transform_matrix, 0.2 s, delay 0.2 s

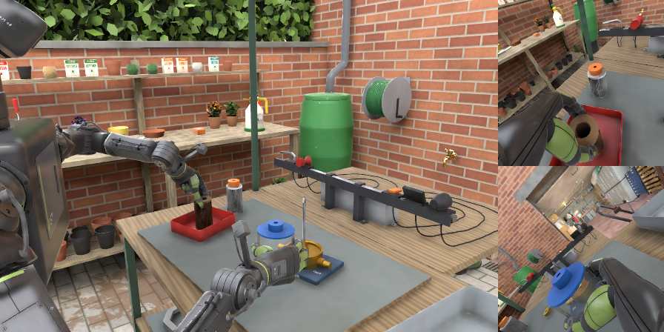R 537 2 135, 20 96 -18, 98 -21 0, 75, tips 15 2 124, 21 92 125, 4 92 125, -13 94 122, -28 91 108. L 446 428 112, 34 -11 -94, -31 -95 0, 50, tips 16 -10 125, 24 -74 125, 6 -75 125, -10 -43 56, -22 -42 51. Base. Camera 255 -746 540, 28 92 -26, 96 -29 -3
right matrix: 0.039 0.978 0.205 0.537 0.171 -0.208 0.963 0.002 0.984 -0.002 -0.176 0.135; gripper: 0.075; thumb: 0.015 0.002 0.124; index: 0.021 0.092 0.125; middle: 0.004 0.092 0.125; ring: -0.013 0.094 0.122; little: -0.028 0.091 0.108
left matrix: 0.889 -0.309 0.337 0.446 -0.290 -0.951 -0.106 0.428 0.353 -0.003 -0.936 0.112; gripper: 0.050; thumb: 0.016 -0.010 0.125; index: 0.024 -0.074 0.125; middle: 0.006 -0.075 0.125; ring: -0.010 -0.043 0.056; little: -0.022 -0.042 0.051
base: 0.000 0.000 0.000

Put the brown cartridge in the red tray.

right matrix: 0.039 0.978 0.205 0.537 0.171 -0.208 0.963 0.002 0.984 -0.002 -0.175 0.136; gripper: 0.060; thumb: 0.015 0.035 0.121; index: 0.022 0.074 0.125; middle: 0.004 0.084 0.125; ring: -0.012 0.088 0.122; little: -0.027 0.089 0.110
left matrix: 0.892 -0.308 0.331 0.445 -0.288 -0.951 -0.110 0.426 0.348 0.002 -0.937 0.108; gripper: 0.052; thumb: 0.016 -0.008 0.125; index: 0.024 -0.076 0.125; middle: 0.006 -0.078 0.126; ring: -0.011 -0.043 0.055; little: -0.021 -0.041 0.051
